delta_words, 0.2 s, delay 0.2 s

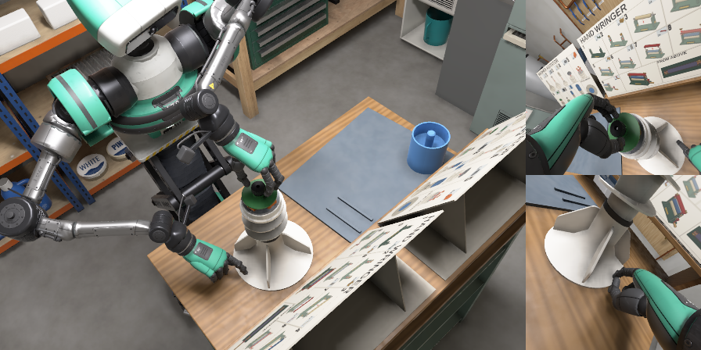R -243 1083 530, 3 100 -1, 93 -3 -37, 0, tips 33 78 94, 29 109 121, 5 41 64, -10 38 59, -22 38 55. L -108 787 580, -1 100 0, -92 -1 40, 36, tips 15 -21 125, 24 -72 126, 6 -73 125, -10 -40 66, -21 -39 59. Base. Camera 1964, -10 79 61, 99 12 0

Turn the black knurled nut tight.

R left 2 down 7 away 2 tipleft 2t500500500i501491503m500500500r500500500l500500500 L left 1 down 1 near 1 ccw 47 close 15t500492500i500510500m501506500r500500500l500500499 B500500500
